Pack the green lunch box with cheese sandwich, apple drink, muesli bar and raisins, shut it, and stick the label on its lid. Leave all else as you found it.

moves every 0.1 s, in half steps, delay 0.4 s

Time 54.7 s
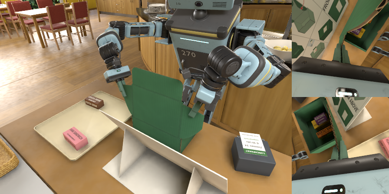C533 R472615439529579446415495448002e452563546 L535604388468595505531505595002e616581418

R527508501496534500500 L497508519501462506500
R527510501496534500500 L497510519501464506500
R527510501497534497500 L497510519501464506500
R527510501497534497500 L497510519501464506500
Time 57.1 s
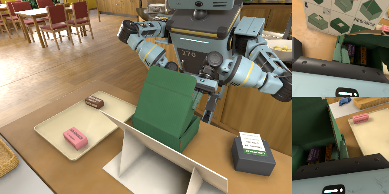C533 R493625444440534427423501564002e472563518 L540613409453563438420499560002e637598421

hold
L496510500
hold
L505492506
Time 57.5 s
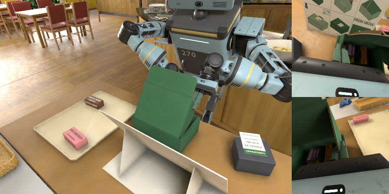C533 R493625444440533427423500564002e472563518 L540613409453562438420499560004e637599421

L516476521
L526462530499506498500
L533452529496514495500
L529454516492520493503
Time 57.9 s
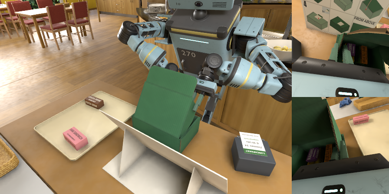C533 R493625444440533427423500564002e471563518 L540614410453564439420500560015e636599421

L518462496490528491500
L511472484489532490500
L508474479487534490500
L507474482487534490500
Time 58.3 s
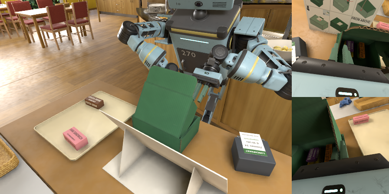C533 R493625444440534427423501564002e471563518 L546604415450563441426504567018e641594421

L509476481487532490500
L508474479487532490503
L506474480487534490500
L501474482487534490504
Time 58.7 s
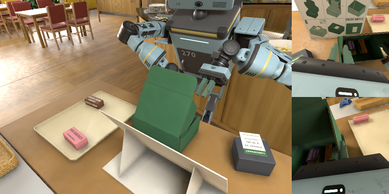C533 R493625444440534427423501564002e471563518 L548599412441562448445516582018e651589422

L497474484487532490500
L491472484487532490504
L486470484486534489500
L480468485486534489505
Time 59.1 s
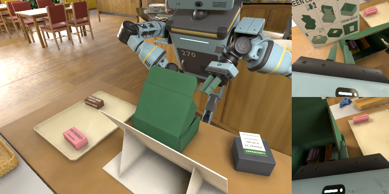C533 R493625444440534427423501564002e471563518 L549593408434562458468528591023e657585424

L476468485487534490500
L473470488487532490505e471482489
L472474495487532490500
L463478506486534489506
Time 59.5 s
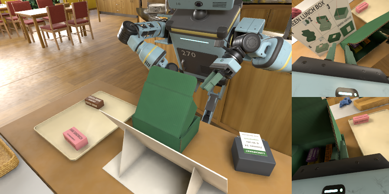C533 R493625444440534427423501564002e471563518 L546586405430564468494539592032e655582422

L454486520486532489500
L447494533487532490506
L443500543487532490500
L441502548489532490506
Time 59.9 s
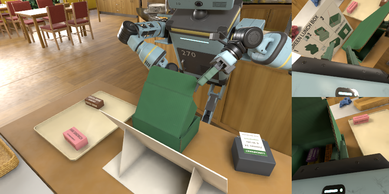C533 R493625444440534427423501564002e471563518 L540581404429567480520547586042e647579420

L441504550489530490500
L449506547490522493500
L461514544494512496500
L480520538
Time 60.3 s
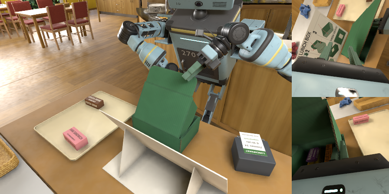C533 R493625444440534427423501564002e472563518 L527580413431571490543552574054e633577418

L499526531
L512530523
L514534518
L512542512501500497500
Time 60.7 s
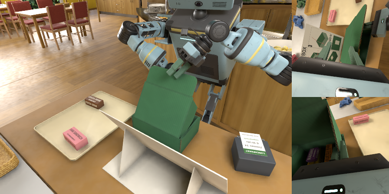C533 R493625444440534427423501563002e472563518 L519582422432573494553554566054e624577417

L508548507505500496500
L501552497506500495500
L494552492509500491500
L492550488511498491500e494510501
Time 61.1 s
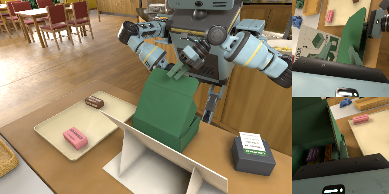C533 R493625444440533427423500563002e472564518 L522588427432573494552554566054e627580418

L493548490509498491500
L493546490509500491495
L490544487509500491500
L487540480510498493488
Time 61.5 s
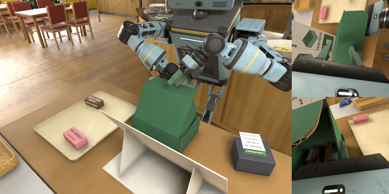C533 R493625444440534427423500564002e472563518 L522597427436577500555546570055e627583418

L484536479508500494500
L485524481505500496500
hold
L497508493
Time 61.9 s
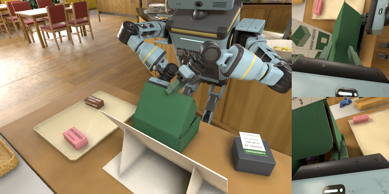C533 R493625444440534427423500564002e472563518 L520605425441581506558537573039e625586418

hold
hold
R504506498503498497513
hold
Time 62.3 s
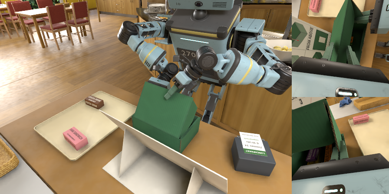C533 R493625444440534427423500564002e471563518 L518608423443582508559534574039e623587418

hold
hold
R503498501
R511494510
R522490525
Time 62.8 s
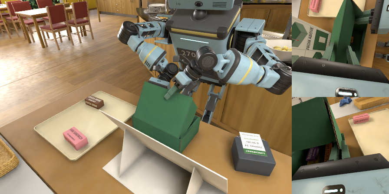C533 R493626444441535427422500563016e471564518 L518608423443581508558534574039e623587418

R534486542e506486495
R537484554
R511486554
R478490549 L501502497
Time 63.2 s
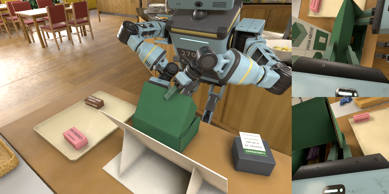C533 R495625446441536427422501563016e471563518 L518608423443581508558534574039e623587418

R464498538 L503506501495498502500
R470500526e480490524 L506512504490498507500
R483500512 L510518509487500510500
R495502502 L511522510483500512500
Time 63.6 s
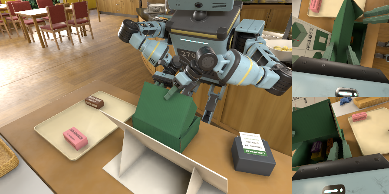C533 R499622457442536427422501563015e469561521 L518608423442581508558534574039e622587418

L515532515479500516500
L518536516474500520500
L518542516471500519500
L515542515473498519500
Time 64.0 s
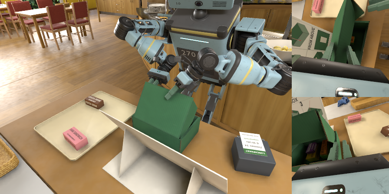C533 R494622461442536427422501563015e466559524 L519610424438578501556543571040e628589419

L514542511474498520500
L510542509476500520500
L510540507477500517500
L510534507480500513500
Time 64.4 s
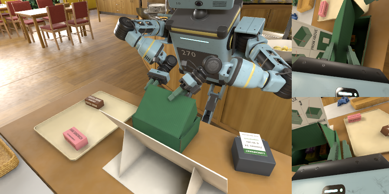C533 R494622462442536427422501563015e466559524 L523616428427567487548564560040e638596421

L515524515
L522514525501498497510
L525506532510500493500
L525506532511500491500
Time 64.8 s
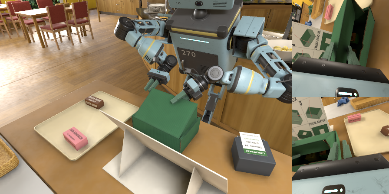C533 R494622461442536427422501563015e466559524 L525624431418552477538580547040e644604425

L520518524513500490500e504490494
R500500500 L511530515515500489500e500494496
L508536507513500490500
L508544507512500488500
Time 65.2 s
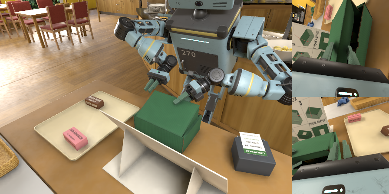C533 R494622461442536427422501563015e466559524 L529626436419554478538578549040e647605426

L507560506510500489500
L503570503509500490500
L502572499
L500566500
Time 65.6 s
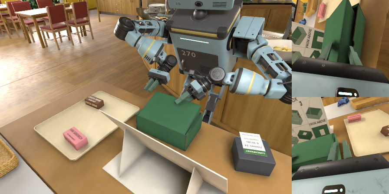C533 R494622461441536427422501563015e466559524 L532629440422560482542572555047e647604425

hold
hold
L496504495500500500500
hold
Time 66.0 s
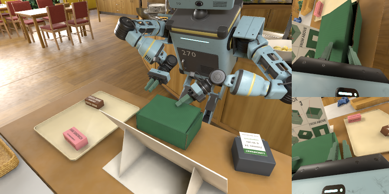C533 R495622462441536427422501563015e466559524 L532632440422561486543569558045e648605426

R498500496
hold
L500510500
L500508500
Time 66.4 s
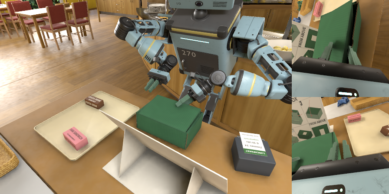C533 R494622462442536427422501563015e466560524 L532632440422561487543568560049e649605426

L500506500
L499504498
hold
L503496501
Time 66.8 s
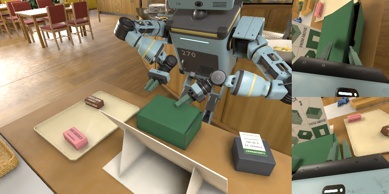C533 R494622461441536427422501563015e466559524 L532632440421560487543569559049e649605426

L509484505
L511472506
L511470506500500500503
L513478510
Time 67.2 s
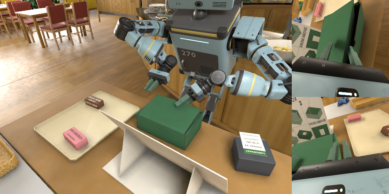C533 R494622461441536427422501563015e466559524 L532632440422561486543569559049e648605426

L514490516500500500503
L512502521
L508508518
L502518514497496497500
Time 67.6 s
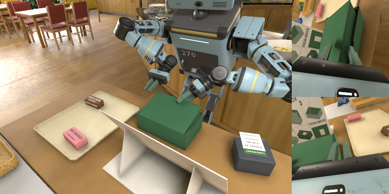C533 R494622461441536427422501563015e466559524 L534626441422561486543568559053e650602425

L495528509492490493500e473518499
L494522507493492494500
hold
hold
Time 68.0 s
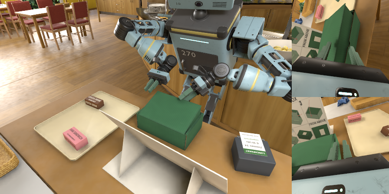C533 R494622461442536427422501563015e466559524 L537627445422561486543569559056e650604426

hold
L504514498502502499500
L508528499
L506534499503502497500
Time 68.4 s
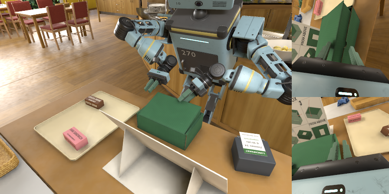C533 R494622461441536427422501563015e466559524 L536630446425562480542570558056e647606426

L504532498505500496500
L502528499
L500526500501500497500
L500520500
